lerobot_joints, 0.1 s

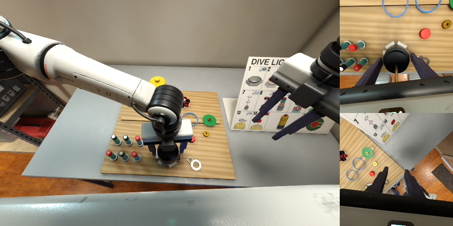R joints 86 69 -63 135 -74 107 -51, 301 -265 1025, 0 0 -100, -87 -50 0, 49. L joints 96 11 -108 117 -92 72 108, 300 -1 867, 0 0 -100, 5 -100 0, 86. Torso joints 366. Base. Head -2 55. Camera 142 -3 1324, 57 -2 -82, -4 -100 0
{"right_j1.pos": 85.8, "right_j2.pos": 68.7, "right_j3.pos": -62.8, "right_j4.pos": 135.5, "right_j5.pos": -74.2, "right_j6.pos": 107.1, "right_j7.pos": -51.2, "right_grip.pos": 39, "left_j1.pos": 96.3, "left_j2.pos": 10.7, "left_j3.pos": -107.9, "left_j4.pos": 116.8, "left_j5.pos": -92.0, "left_j6.pos": 72.1, "left_j7.pos": 108.1, "left_grip.pos": 67, "t1.pos": 366.0, "forward.pos": 0.0, "left.pos": 0.0, "turn_left.pos": 0.0, "pan.pos": -2.0, "tilt.pos": 54.9}

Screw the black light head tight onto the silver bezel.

{"right_j1.pos": 85.8, "right_j2.pos": 68.7, "right_j3.pos": -62.8, "right_j4.pos": 135.5, "right_j5.pos": -74.2, "right_j6.pos": 107.1, "right_j7.pos": -51.2, "right_grip.pos": 39, "left_j1.pos": 96.3, "left_j2.pos": 10.7, "left_j3.pos": -107.9, "left_j4.pos": 116.8, "left_j5.pos": -92.0, "left_j6.pos": 72.1, "left_j7.pos": 108.1, "left_grip.pos": 50, "t1.pos": 365.9, "forward.pos": 0.0, "left.pos": 0.0, "turn_left.pos": 0.0, "pan.pos": -1.9, "tilt.pos": 54.9}
